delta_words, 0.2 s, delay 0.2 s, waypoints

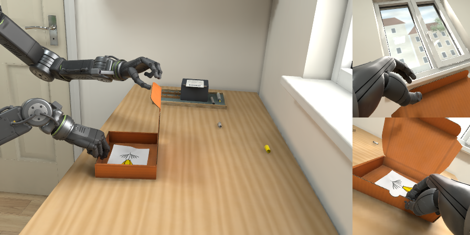R -186 412 791, 21 92 33, 98 -20 -6, 0, tips 11 36 104, 20 44 105, 6 45 105, -9 36 47, -18 35 43. L -57 229 904, 63 46 -62, -58 81 2, 27, tips 13 -19 104, 19 -60 105, 5 -59 106, -8 -34 55, -18 -32 50. Base. Camera 443, 2 35 94, 100 -5 0

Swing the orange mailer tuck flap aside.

R right 0 cw 1 open 1t500497501i501503500m500503500r501499500l500500500 L down 5 away 50 tipnear 14 ccw 4 tipleft 18 open 1t500499500i500500500m500501500r500500500l500500500 B500499500
